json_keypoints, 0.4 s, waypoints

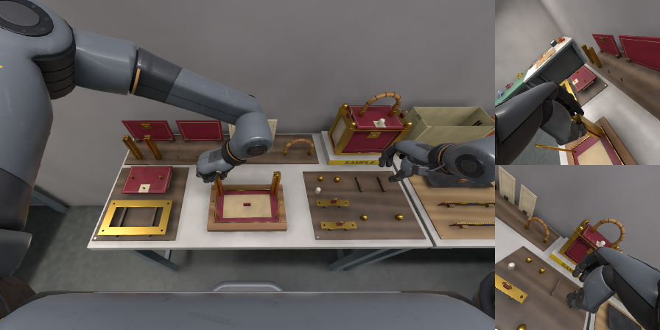R 436 -400 928, 0 0 -100, 100 1 0, 32, tips 17 22 123, 26 71 125, 6 71 124, -13 40 66. L 439 92 897, 1 2 -100, -4 -100 -2, 14, tips 17 -30 123, 25 -61 125, 6 -60 124, -13 -42 57. Base. Head 0 55. Camera 122 0 1404, 57 0 -82, 0 -100 0
{"right": {"points": [436.4, -400.3, 1048.2, 410.3, -400.3, 928.2, 462.7, -400.0, 928.2], "thumb": [17.2, 22.2, 123.4], "index": [25.7, 71.1, 124.9], "middle": [5.6, 71.2, 124.1], "ring": [-13.1, 40.1, 66.3]}, "left": {"points": [438.0, 90.2, 1017.0, 438.3, 75.2, 896.7, 439.7, 109.4, 897.3], "thumb": [16.6, -29.6, 123.1], "index": [24.7, -60.6, 124.5], "middle": [5.6, -60.1, 124.0], "ring": [-13.5, -42.3, 57.1]}, "base": [0.0, 0.0, 0.000], "head": [-0.001, 0.960]}

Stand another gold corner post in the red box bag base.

{"right": {"points": [436.4, -400.1, 1048.3, 410.2, -400.1, 928.3, 462.8, -399.8, 928.4], "thumb": [17.3, 22.2, 123.3], "index": [25.7, 71.7, 124.8], "ring": [-13.4, 40.8, 65.6]}, "left": {"points": [438.1, 90.7, 1017.2, 438.5, 74.0, 896.9, 439.8, 111.5, 897.6], "thumb": [16.3, -28.4, 123.2], "index": [24.7, -61.9, 124.7], "middle": [5.6, -62.2, 124.3], "ring": [-13.3, -41.5, 57.6]}, "base": [0.2, 0.0, 0.000], "head": [0.001, 0.960]}
